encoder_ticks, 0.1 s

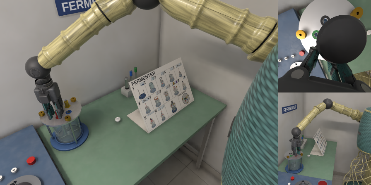R joints 111 -4 37 67 -41 -56 96, 876 110 221, 0 0 -100, -78 -62 0, 30. Torso joints 749. Base. Camera 208 408 784, 46 -66 -59, -83 -56 -2
3313,2004,2472,2809,1582,1410,3138,30,749,0,0,2048

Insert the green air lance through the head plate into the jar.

3315,2003,2473,2809,1583,1408,3137,30,749,0,0,2048
